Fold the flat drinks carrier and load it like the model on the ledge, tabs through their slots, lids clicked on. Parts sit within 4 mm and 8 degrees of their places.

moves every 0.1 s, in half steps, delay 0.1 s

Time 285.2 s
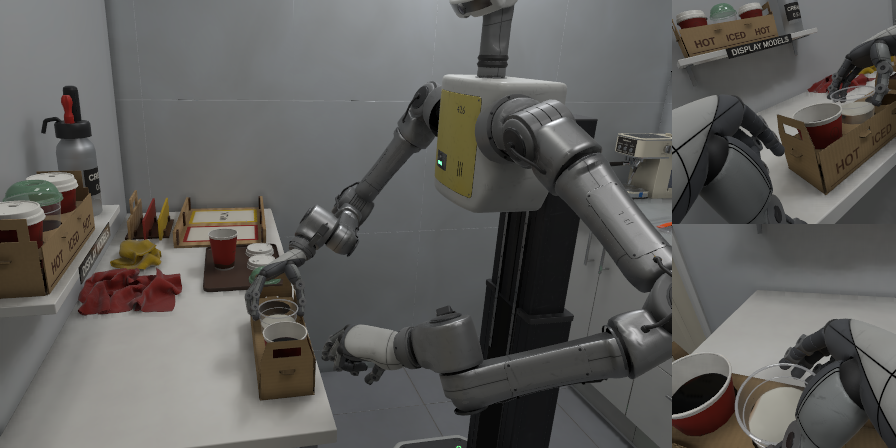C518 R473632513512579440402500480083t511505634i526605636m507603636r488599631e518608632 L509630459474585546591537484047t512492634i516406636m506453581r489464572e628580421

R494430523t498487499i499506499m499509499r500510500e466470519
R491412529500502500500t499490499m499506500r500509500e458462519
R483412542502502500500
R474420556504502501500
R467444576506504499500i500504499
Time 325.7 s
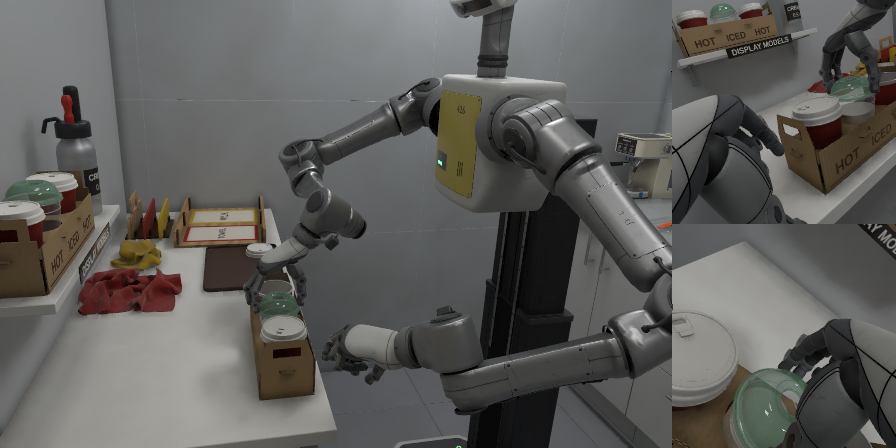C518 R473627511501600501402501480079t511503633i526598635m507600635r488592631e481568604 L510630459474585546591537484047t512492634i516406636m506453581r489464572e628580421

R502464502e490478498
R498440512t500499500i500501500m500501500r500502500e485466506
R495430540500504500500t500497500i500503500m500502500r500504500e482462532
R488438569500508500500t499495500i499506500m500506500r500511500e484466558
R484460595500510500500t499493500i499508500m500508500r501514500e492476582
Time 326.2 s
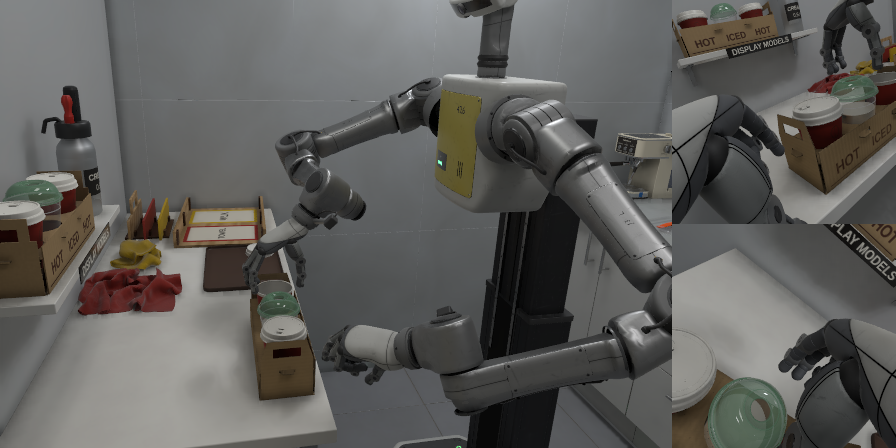C518 R472615516501600500402501482084t510500633i526600635m507602635r488595631e479562607 L510630458474585546591537484047t512492634i516406636m506453581r489464572e628580421

R479480610500514500500t499492500i499509500m500510500r501514500e502488596
R478494618500518500500t499493500i500505501r501510500e509492601
R478498616500518500500i500505500e516494600
R480500616502518500500e520490599
R480500616502518500500e526486600
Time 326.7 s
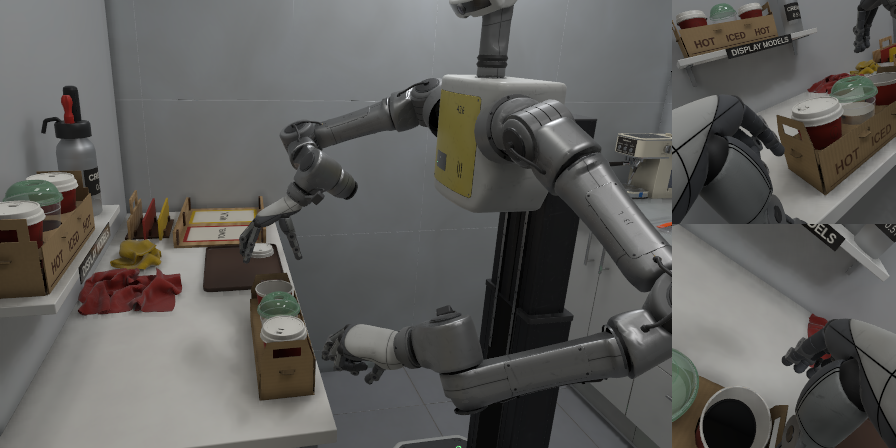C518 R466611545500600499400500495104t509490633i525612635m507612635r489613632e479558632 L509630459474585546591537484047t512492634i516406636m506453581r489464572e628580421

R479500614502518500500e530482596
R479500614500518500500e535476595
R478498616500518500500
R480500616500518500500
R480498616502518500500
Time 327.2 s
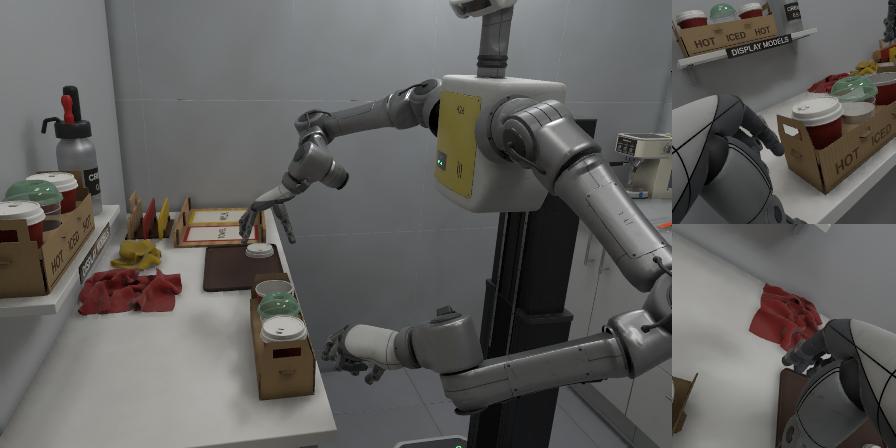C518 R460611574500600499401500512104t509490633i525611635m507612635r489613632e488553658 L510630459474585546591537484047t512492634i516406636m506453581r489464572e628581421

R478500616502518500500e551464580
R479500614500518500500e552458574
R479500614500518500500e555456570
R481506614500518500500e556462562
R479512612500518500500e556468554
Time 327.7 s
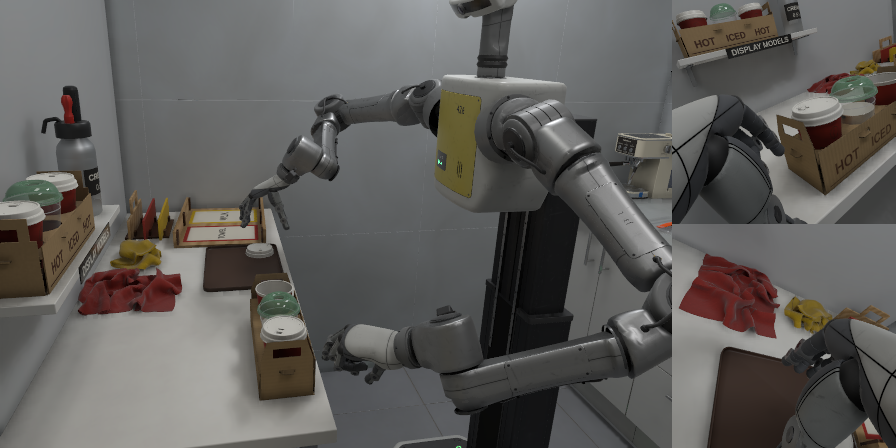C518 R454612604501600500404501528104t509490633i525611635m507612635r489613632e503544680 L510630459474585546591537484047t512492634i516406636m506453581r489464572e628581421

R479522612502516502500e555476548
R479530610502514502500e548478539
R482542605500514500500e541482531
R483546603500514500500
R483550603500512502500
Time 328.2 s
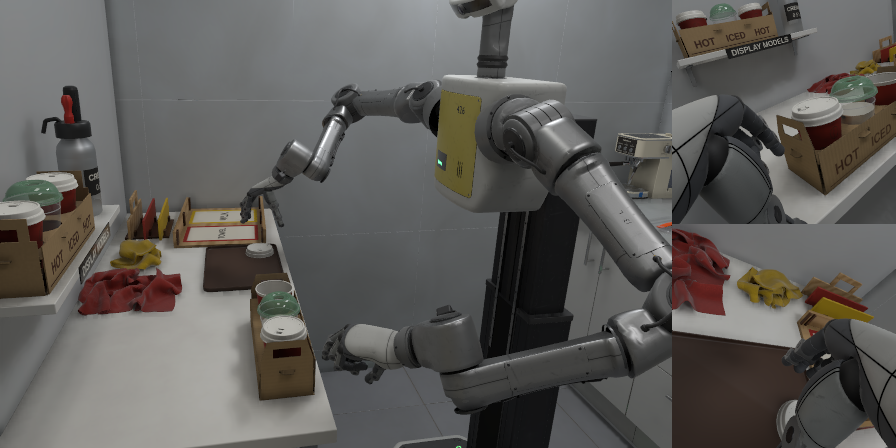C518 R449619630501600500408501540104t509490633i525611635m507612635r489613632e517536692 L510630459474585546591537484047t512492634i516406636m506453581r489464572e628581421

R483552601500512502500
R483550601502512502500
R484546593502510500500
R487538575500508500500
R492524549500506502500
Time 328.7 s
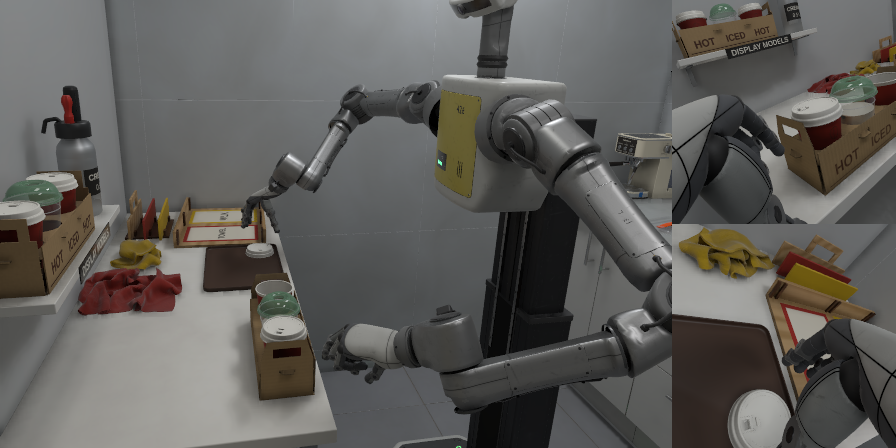C518 R444632656501600500413501549104t509490633i525611635m507612635r489613632e524537696 L510630459474585546591537484047t512492634i516406636m506453581r489464572e628581421

R496510524
hold
hold
hold
hold
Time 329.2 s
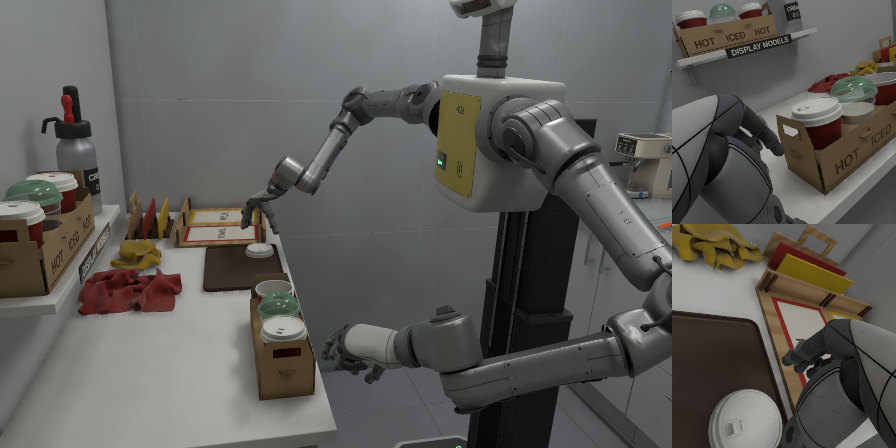C518 R443636663500600500414500551104t509490633i525611635m507612635r489613632e525538697 L509630459474585546591537484047t512492634i516406636m506453581r489464572e628581421

R502522498t501504501i500499500m500497500r500498500e487510492
R502546498t500503501i500501500m500499500r500496500e484530487
R503558496t500508502i500499501m500498501
R503558496500502500500t500501500i500503499m500498500r499500500
R503550496i500499499m500497500r500499500
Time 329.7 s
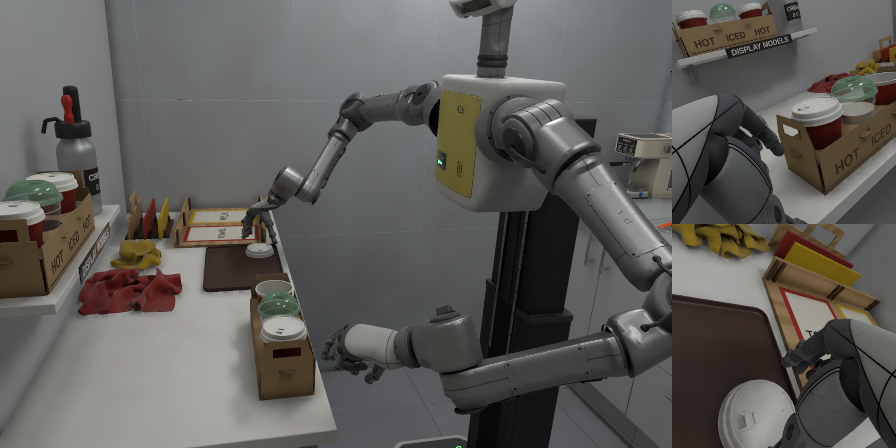C518 R443645662500600500414500551098t510496635i525609636m507611636r489609632e523543695 L509630459474585546591537484047t512492634i516406636m506453581r489464572e628580421

R502538498t499503500i500499500
R502520500t500499499i500499500r500500499
Rr500500499
hold
hold
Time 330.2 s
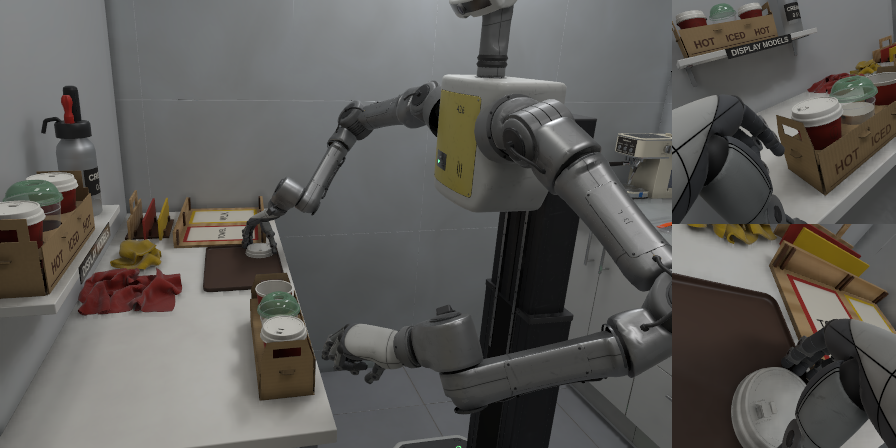C518 R443652662500600500415500552097t510495634i525608636m507608635r489609631e523550693 L509630459474585546591537484047t512492634i516406636m506453581r489464572e628580421

Rt500503500i500499500m500498500r500497501
Rt501506500i500495500m500495500r500493501
Rt501509500i500492500m500492500r500490500
Rt502510500i500490500m500490500r500489500
Rt502510500i500490499m500489500r500490500
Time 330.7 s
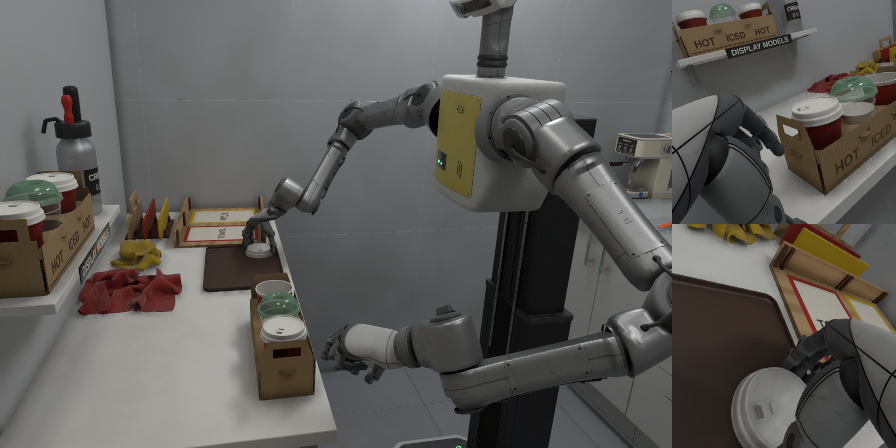C518 R443652662500600500415500552084t511502633i525601636m506602635r489600631e523550693 L509630459474585546591537484047t512492634i516406636m506453581r489464572e628580421

Rt500503501i500501500m500499500r500498500
Rt500510501i500499501
Rt501518501i500496501m500498500r500502500
Rt501520500i499491501m500494500
Rt500517500i499490501m500493500
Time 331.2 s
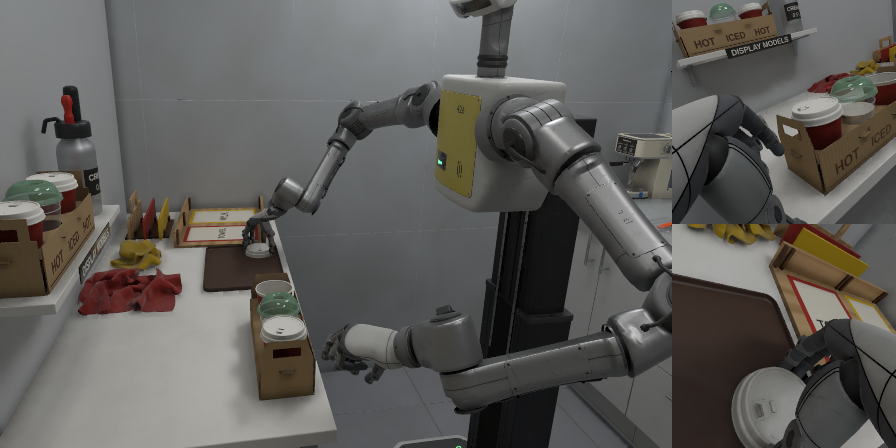C518 R443652662500600500415500552079t511506634i525600636m507602635r489596631e523550693 L509630459474585546591537484047t512492634i516406636m506453581r489464572e628580421

Rt500515499
Rt500515499i499490500m500492499
Rt500515499
Rt500515499i500489500m500492500r500499500
Rt500516499
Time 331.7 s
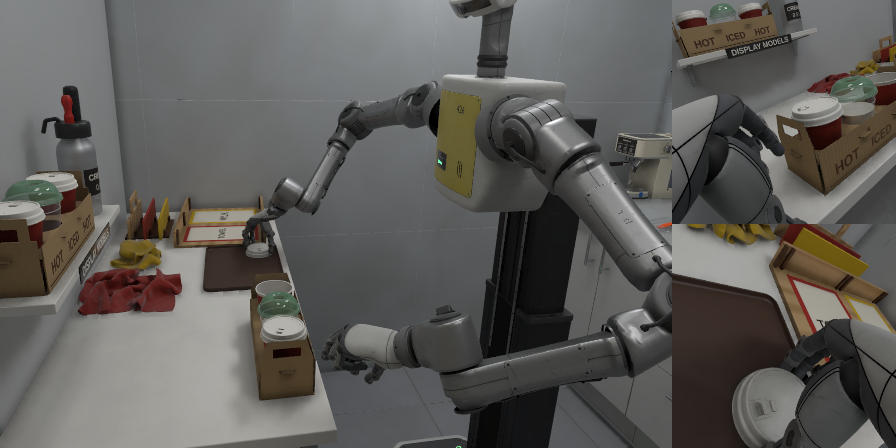C518 R443652662500600500415500552075t512508634i524598636m507599635r489596631e523550693 L509630459474585546591537484047t512492634i516406636m506453581r489464572e628580421

Rt500517499m500493500r500497500
Rt499516499r500498500
Rt499517498i499489500m500492499r500498500
R502496500t499517498
R502476500t499516499r500499500
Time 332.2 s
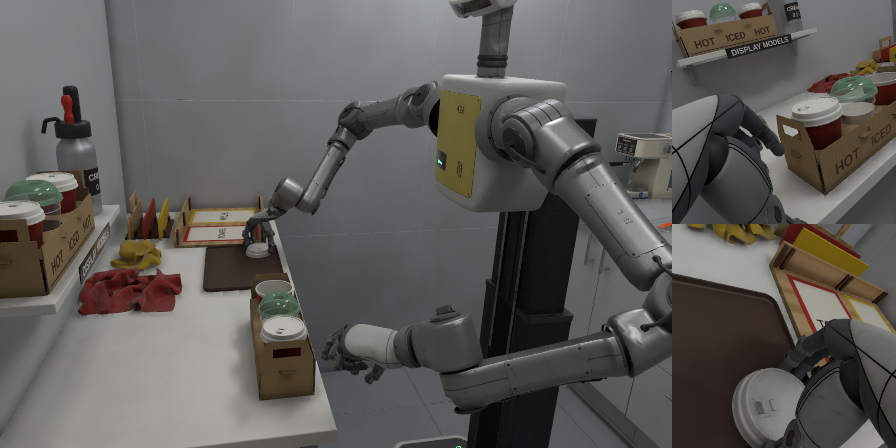C518 R443652662500600500415500552072t512509634i525597636m507598635r489594631e523550693 L509630459474585546591537484047t512492634i516406636m506453581r489464572e628580421

R502450498t499516499
R505430485500496500500t499516499m499493500
R510424463500492500500t499516499e499452508
R515438434500488500500t499516499e492470501
R519456412500486500500t499516499e481492491
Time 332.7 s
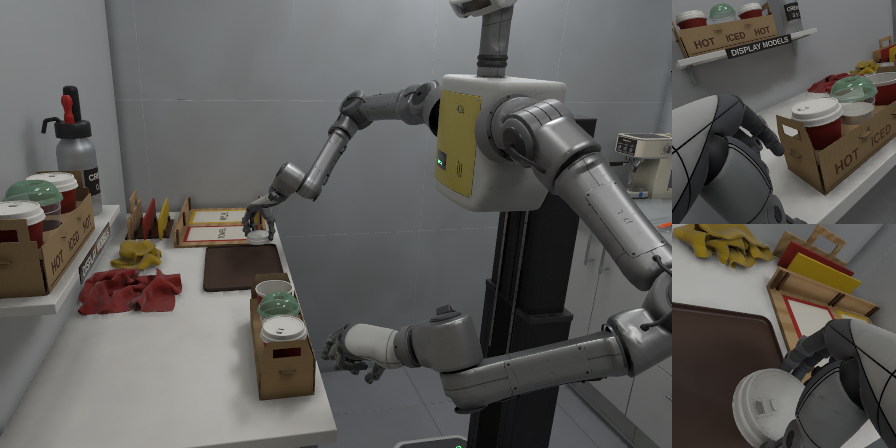C518 R444638657499600500413499549070t512510634i525596636m507597635r489593631e524542695 L510630459474585546591537484047t512492634i516406636m506453581r489464572e628580421

R521468398500484498500t498516499e472506483
R522470396500484498500t498516498
R524472396498482500500t498516498
R524470396498482500500t498516498i500491500
R524470396500482500500t498515499
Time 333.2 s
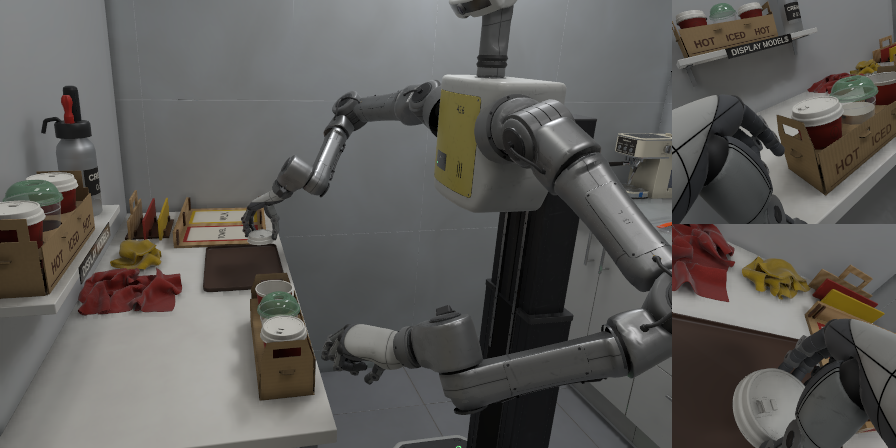C518 R449630631500600500406500535070t512510634i524596636m507597635r489593631e518543692 L509630459474585546591537484047t512492634i516406636m506453581r489464572e628580421

R522470396500482500500t498515499e455518464
R522470396500482500500t497515499e452516459
R522470396500484498500t497516498e449520453
R524470396498484498500t497516498e450522449
R523470398498482500500t497516498e450520445
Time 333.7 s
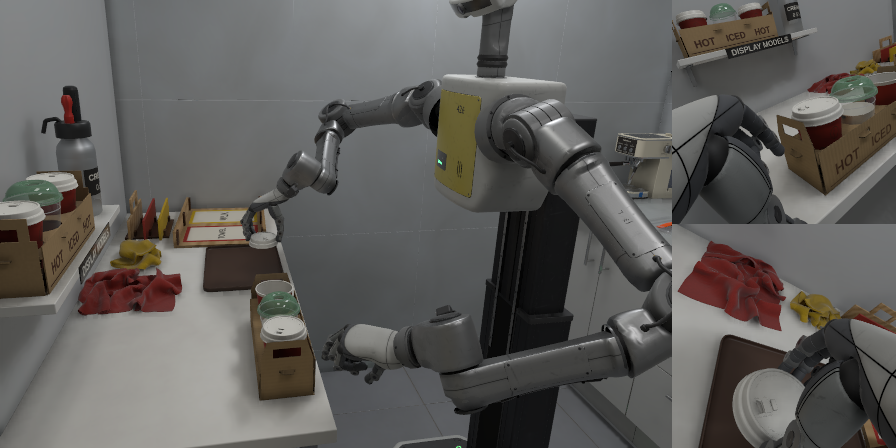C518 R455622603500600500402500521070t512510634i525595636m507597635r489593631e507548682 L509630459474585546591537484047t512492634i516406636m506453581r489464572e628580421

R523470398500482500500t497515499e449520441
R524472396500482500500t497515499e449522432
R522476396500482500500t497515499e450522427
R524480396498482500500t497518498i500489500m500492499r500498500e453520421
R524484396498482500500t497518498r500497500e455518417
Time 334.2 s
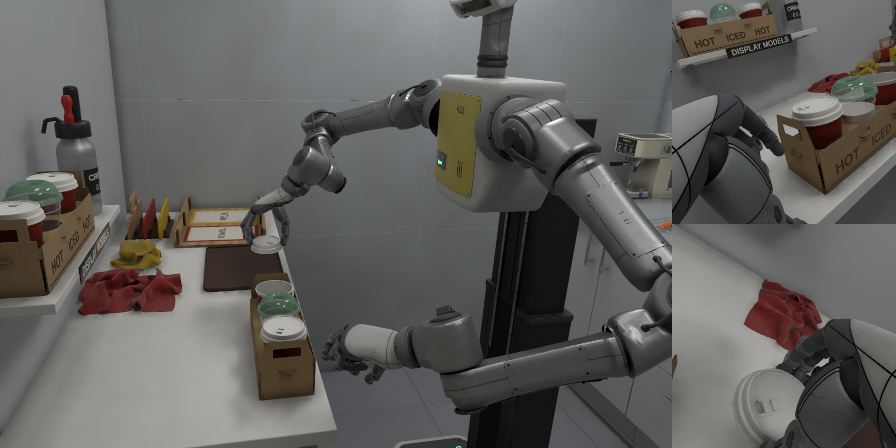C518 R460615576500600500400500504070t512510634i525595636m507596635r489593631e493554666 L509630459474585546591537484047t512492634i516406636m506453581r489464572e628580421

R524490396500480500500t497518498e458518412
R524494395500480500500t497518499e461516408
R524498395498482500500t496518498e467516407
R521508400498482500500t496518498e477520411
R522518408500482500500t496518498e483522418
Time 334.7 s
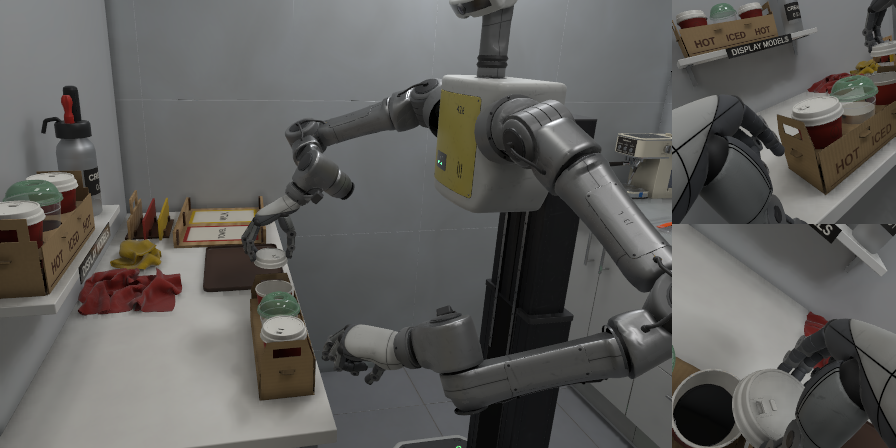C518 R466614547500600500401500487069t512510634i525595636m507596635r489591631e483558642 L509630459474585546591537484047t512492634i516406636m506453581r489464572e628580421

R516532442t496518498e495524446
R508540477498496500500t496518498
R502530500t496518498
R501512506t496518498
Rt496518498r500498500
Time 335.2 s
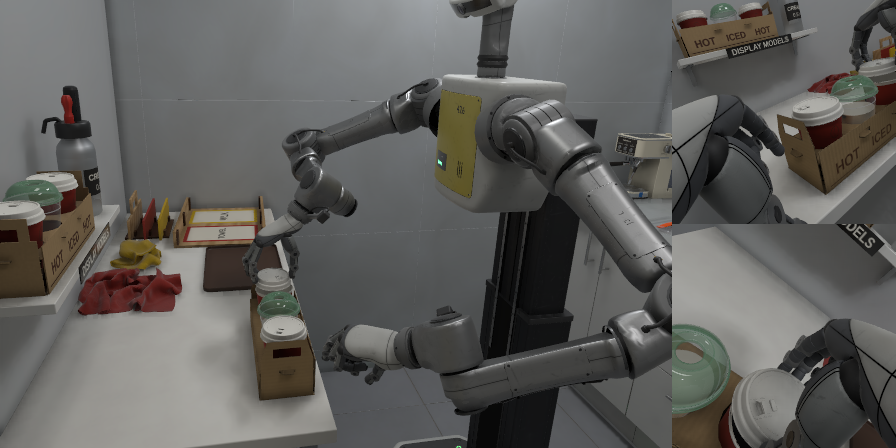C518 R468621537500600500402501481069t512510634i525595636m507596635r489591631e481564630 L510630458474585546591537484047t512492634i516406636m506453581r489464572e628580421

Rt496519498
R502500500t496520498
R503508505t496520498
R505518509500500502500t496521498
R503522509t496521498i499490500
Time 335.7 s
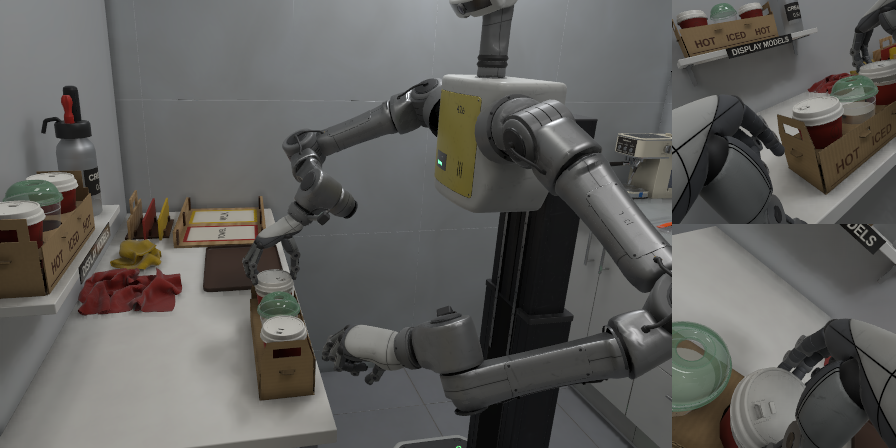C518 R468623537500600500402500481072t511507634i526595636m507596635r488591631e482565631 L510630458474585546591537484047t512492634i516406636m506453581r489464572e628580421

R503522505t496522498m500493500
R502520502t496522498r501499500
R502520502t496522498
R502524502t496523498
R502530502t496523498
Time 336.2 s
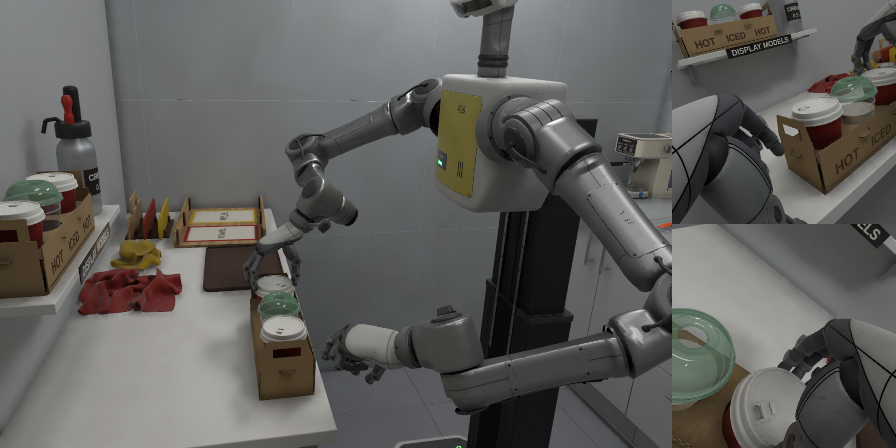C518 R468627537499600500402499481076t511505633i526596635m507598635r488592631e483568631 L510630459474585546591537484047t512492634i516406636m506453581r489464572e628580421

R501530504t502524499m499491500e502508498
R501528504t502524499
R501516504t502525499
R501504504t502525499
R501492504t502526499
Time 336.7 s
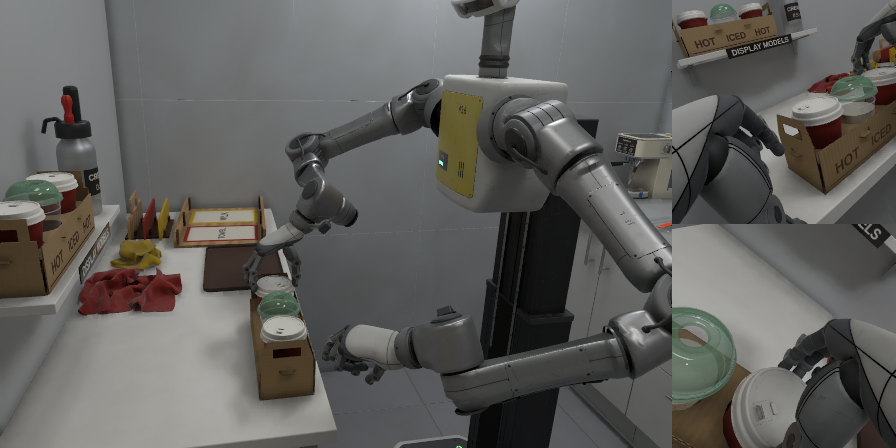C518 R468627537499600500402499481079t511503633i526598635m507599635r488593631e483567631 L510630458474585546591537484047t512492634i516406636m506453581r489464572e628581421

R503482505t502526499r500498500
R504480503t502526499
Rt502526499
Rt502526499
Rt502526499
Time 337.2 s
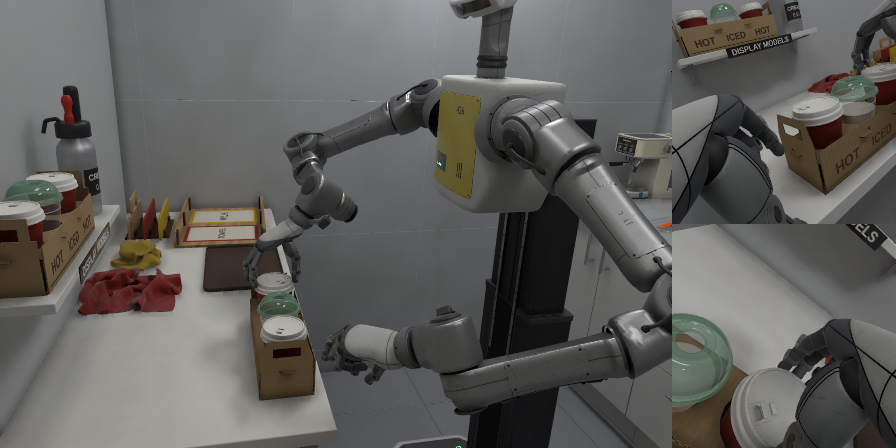C518 R468625537500600500402500481079t511503633i526598635m507600636r488593632e482566631 L509630459474585546591537484047t512492634i516406636m506453581r489464572e628580420

Rt502526499
Rt502526499
R500506502t502526499
R498516502498500502500t502526499
R498514500t502526499
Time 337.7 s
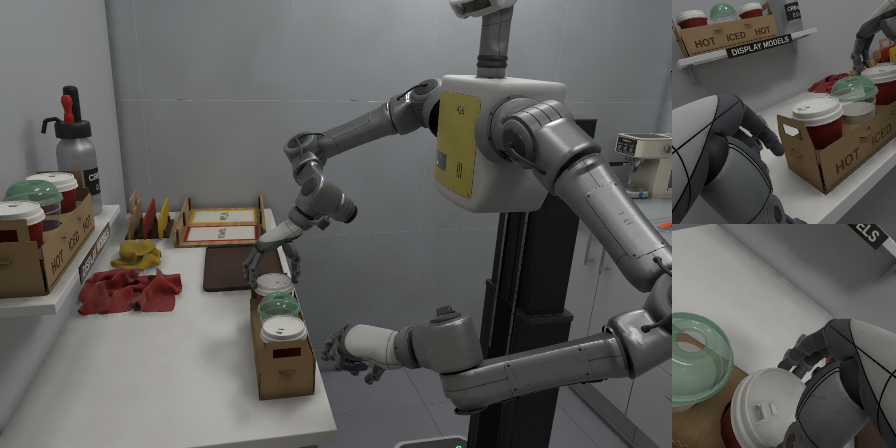C518 R468626537500600500402500481079t511503633i526598635m507600636r488593632e483567631 L509630459474585546591537484047t512492634i516406636m506453581r489464572e628580421

Rt502526499i498487500
R502502502t502526499m500490499
Rt502526499
Rt502521499i499490500m500492499
Rt501508500i500496500m500497500r500499500
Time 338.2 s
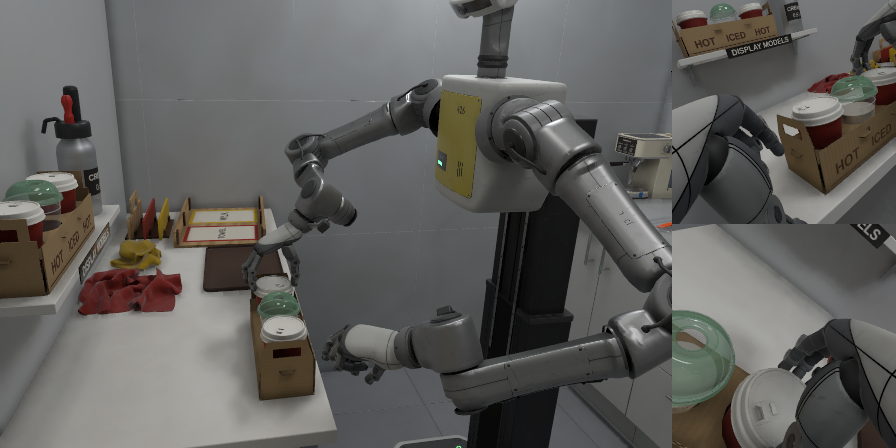C518 R468627537499600499402499481080t511503633i526598635m507599636r488593632e483568631 L510630459474585546591537484047t512492634i516406636m506453581r489464572e628580421

R502496502t500499500i500501500m500501500r500501500
R502474502e492482499
R501448504t500499500i500501500m500501500r500501500e486466502
R498424512498500500500t500499500r500502500e485456516
R493416527494498501500t499496500i499505500m500505500r500508500e492454537
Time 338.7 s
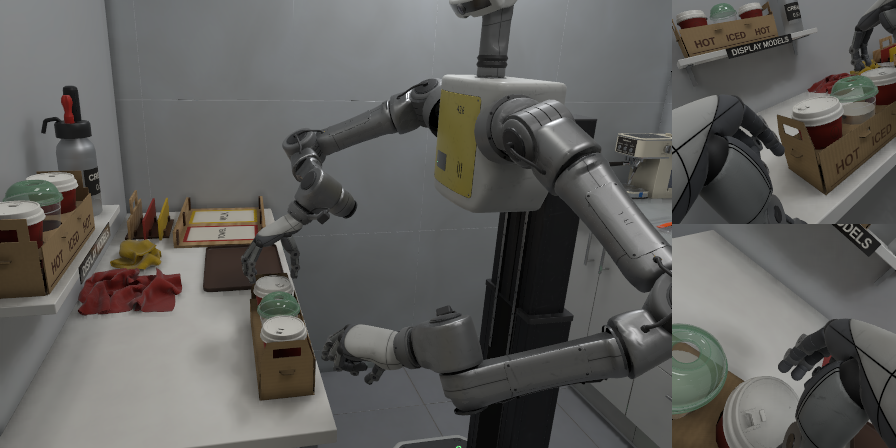C518 R467620538499600499402499481083t511501633i526599635m507601635r488594632e482564632 L509630458474585546591537484047t512492634i516406636m506453581r489464572e628580421

R482442560483498503500t499494500i499508500m500508500r501513500e515468590
R470480594473498506500t499492500i499507501m500510500r501514500e548486638
R462504615468496507500t499492500i499505501m500507500r501512500e574492661
R461510621468496509500i500505500e591490657
R462512617466496508500i500504499e602486643
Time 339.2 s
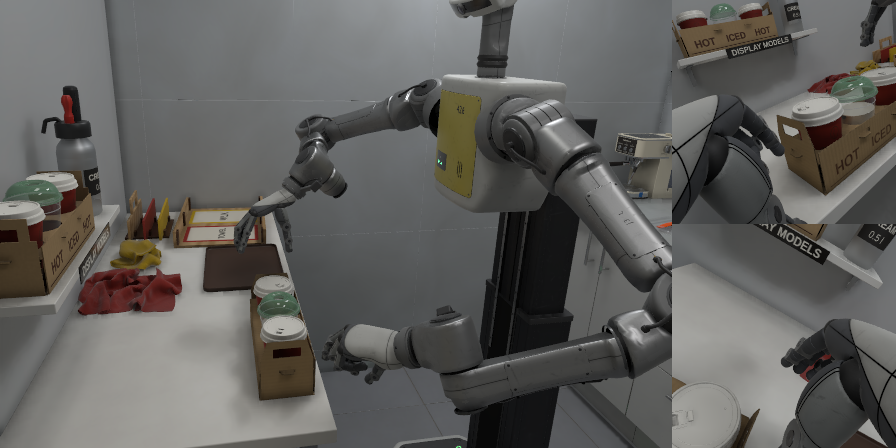C518 R460611557495598480403491479104t509491633i525609636m507612636r489612632e489557657 L509630459474585546591537484047t512492634i516406636m506453581r489464572e628580421

R460512615466496508500
R461512613468496507500
R463514611468496507500
R470512594473498506500
R478510571479498505500
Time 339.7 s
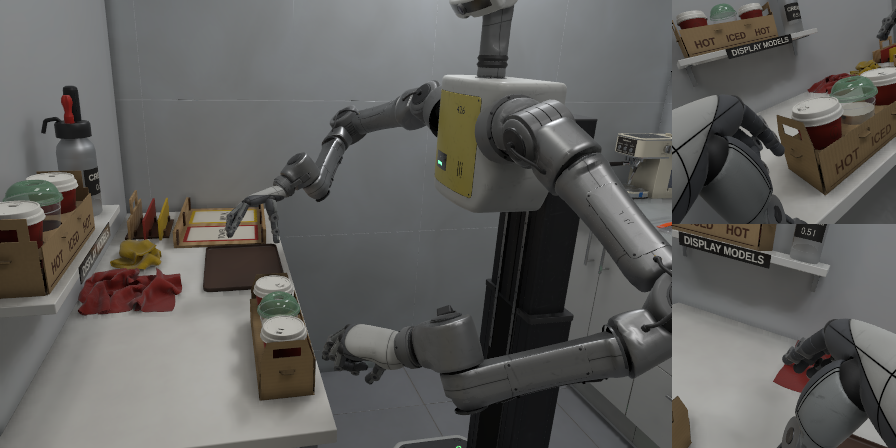C518 R450613584490588453404479480104t509490633i525613635m507612636r489613632e516554688 L510630459474585546591537484047t512492634i516406636m506453581r489464572e628581421

R487506538
hold
hold
hold
hold
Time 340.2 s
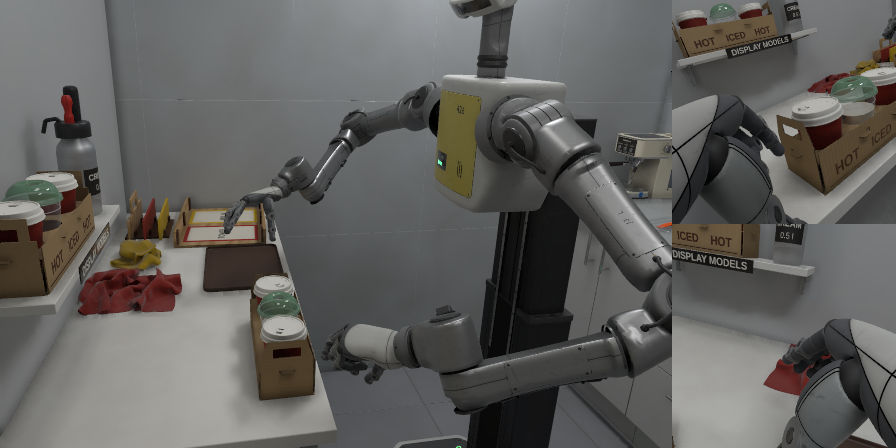C518 R447614591489584447405476481104t509490633i525613635m507612636r489613632e524556693 L509630459474585546591537484047t512492634i516406636m506453581r489464572e628581421

hold
hold
hold
hold
hold
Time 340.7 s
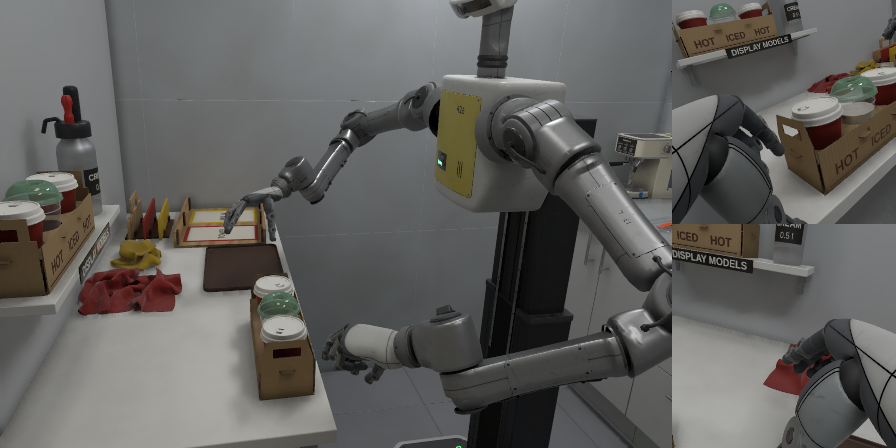C518 R447614591489584447405476481104t509490633i525613635m507612636r489613632e525556693 L509630459474585546591537484047t512492634i516406636m506453581r489464572e628580421

R502498502
hold
hold
hold
hold
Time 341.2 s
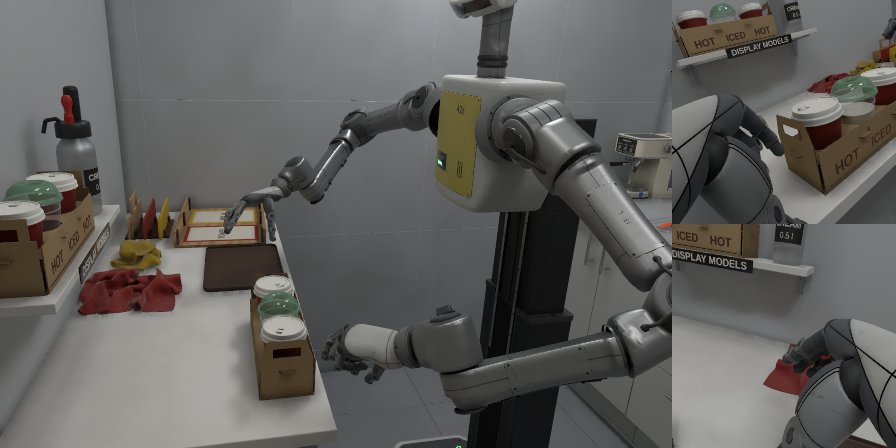C518 R447614591489584447405476481104t509490633i525613635m507612636r489613632e525556693 L509630459474585546591537484047t512492634i516406636m506453581r489464572e628580421

hold
hold
hold
hold
hold
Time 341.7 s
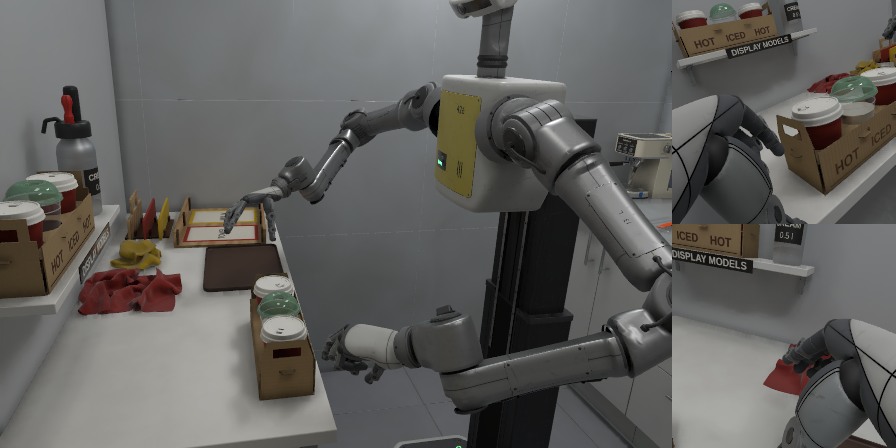C518 R447614591489584447405476481104t509490633i525613635m507612636r489613632e525556693 L509630459474585546591537484047t512492634i516406636m506453581r489464572e628580421

done
